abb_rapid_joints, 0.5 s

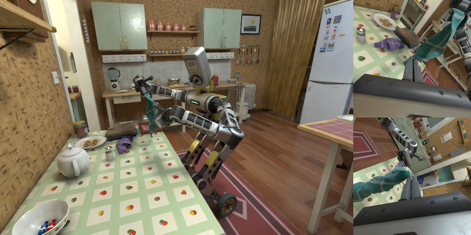R joints 106 40 -80 90 -36 47 -113, 476 6 1099, 10 95 -29, 33 25 91, 2. L joints 63 56 -43 98 125 -66 -22, 481 147 967, 17 -91 -38, -88 -32 36, 2. Torso joints 237. Base. Camera 796 983 1268, -45 -84 -31, -87 48 -4
T_ROB_R: MoveAbsJ [105.9,39.9,-80.3,90.4,-35.6,47.1,-113.2], vmax, fine, tool0;
T_ROB_R: g_MoveTo 1.8;
T_ROB_L: MoveAbsJ [63.2,56.1,-42.6,98.0,124.9,-65.7,-22.4], vmax, fine, tool0;
T_ROB_L: g_MoveTo 1.8;
Set_torso [237.3];
Set_base [0.0,0.0,0.0];

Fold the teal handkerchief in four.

T_ROB_R: MoveAbsJ [101.4,47.6,-84.7,102.2,-34.9,34.6,-99.8], vmax, fine, tool0;
T_ROB_R: g_MoveTo 0.0;
T_ROB_L: MoveAbsJ [77.6,51.2,-46.4,91.1,115.8,-83.3,-26.1], vmax, fine, tool0;
T_ROB_L: g_MoveTo 2.6;
Set_base [0.0,-0.1,0.0];
